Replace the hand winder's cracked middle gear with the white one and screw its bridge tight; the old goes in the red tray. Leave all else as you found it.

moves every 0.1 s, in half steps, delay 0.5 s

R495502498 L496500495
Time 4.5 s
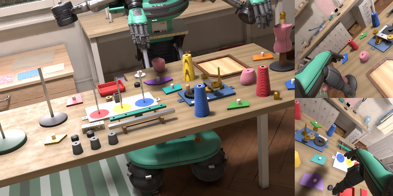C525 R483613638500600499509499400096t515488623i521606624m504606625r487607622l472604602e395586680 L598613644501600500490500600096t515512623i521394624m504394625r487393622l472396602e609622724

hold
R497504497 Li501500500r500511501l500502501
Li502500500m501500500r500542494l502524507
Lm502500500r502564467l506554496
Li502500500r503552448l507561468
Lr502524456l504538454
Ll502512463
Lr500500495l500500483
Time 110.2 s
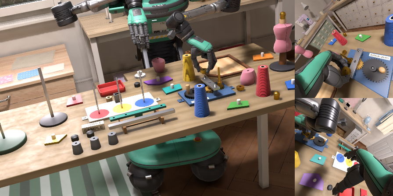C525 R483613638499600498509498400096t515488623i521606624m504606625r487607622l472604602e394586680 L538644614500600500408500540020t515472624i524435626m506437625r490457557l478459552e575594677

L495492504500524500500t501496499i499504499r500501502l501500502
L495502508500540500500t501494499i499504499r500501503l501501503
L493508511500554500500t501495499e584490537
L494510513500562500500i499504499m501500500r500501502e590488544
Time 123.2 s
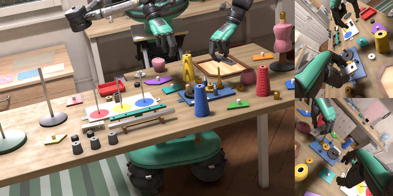C525 R508623622500600500544500410042t515517624i524573626m506576625r490540567l479539560e410591670 L558634614500600499588500547020t514472624i524437625m506436625r490458556l478459551e606587695

R565528455499472498500t500499500i500501500 L499522498
R548522463499478498500t499497501r500500501
R532520476497484499500l500500501
R516520486
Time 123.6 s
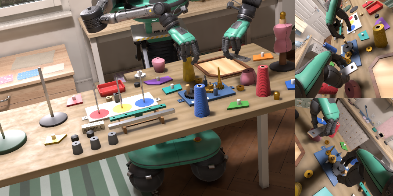C525 R527631611499600500568500427032t515523624i524570626m506570625r490540566l479539560e428593665 L569636619500600500582500558020t514472624i524437625m506436625r490458556l478459551e614586706

R504516492499498498500
R499510496
hold
R499504496
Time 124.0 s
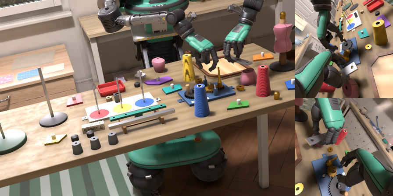C525 R540636602500600501581501441031t515524624i524570625m506569625r490540566l479539559e447594663 L569639619500600500581500559020t514472624i524437625m506436625r490458556l478459551e614587707

hold
hold
hold
hold
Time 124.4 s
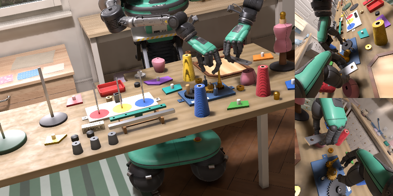C525 R541638602500600500582500443031t515524624i524570625m506570625r490540566l478539560e450595664 L569639619500600500581500559020t514472624i524437625m506436625r490458556l478459551e614587707

R496506495
hold
Lt504474490r500499500
hold
L497502499
R499504496
R497516499
R499534503
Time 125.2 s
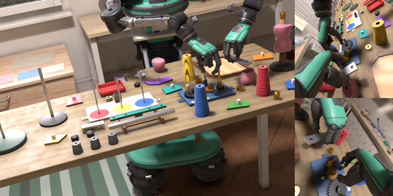C525 R541639601500600500582500443031t515524624i524570625m506570625r490540566l478539560e450596664 L569639619500600500581500559020t514472624i524437625m506436625r490458556l478459551e614587706

R498550501
R499558498
R499554498
R499542498
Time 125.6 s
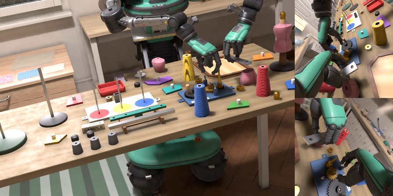C525 R541639601500600500582499443031t515524624i524570625m506570625r490540566l478539560e450596664 L569639619500600500581500558020t515472624i524437625m506436625r490457556l478459551e614587707

R499530496
R497526499
R497518499
R499508496
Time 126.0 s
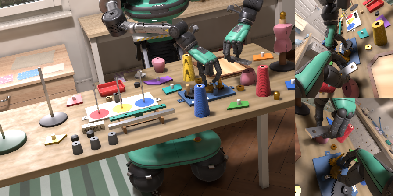C525 R541650602500600500582500443031t515524624i524570625m506570625r490540566l478539560e451601665 L569639619500600500581500559020t515472624i524437625m506436625r490457556l478459551e614587707

hold
hold
Rt500502500i500499500m500499500
Rt500506500i500495500m500495500
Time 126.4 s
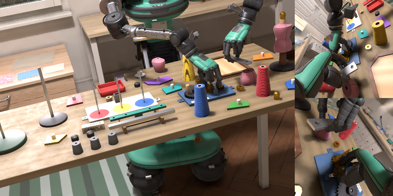C525 R541655602500600500582500443031t515524624i524570625m506570625r490540566l478539560e452603666 L569639619500600500581500559020t515472624i524437625m506436625r490457556l478459551e614587707

hold
Rt500502500i500495500m500495500
Rt500502500i500499500m501500500
Rt501506498i500499499m500499499r500501498l500500499
Rt501508498i500499499m500498499r500500497l501500497
R499494496
